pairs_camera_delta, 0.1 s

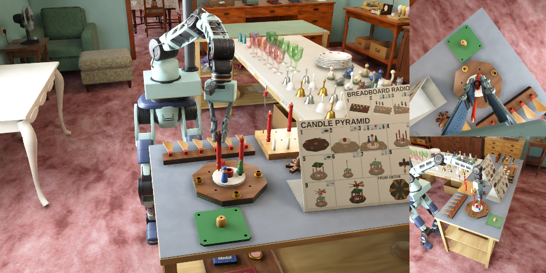R 48 -2 1254, -2 95 31, -98 -8 19, 16. Base. Camera 794, -2 -89 -45

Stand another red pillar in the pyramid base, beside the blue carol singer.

position x=-8 y=+40 z=+6 rotation rx=-0.7 ry=-1.2 rz=-0.9 grip=-8 | base forward=+0 left=+0 turn_left=+0.0
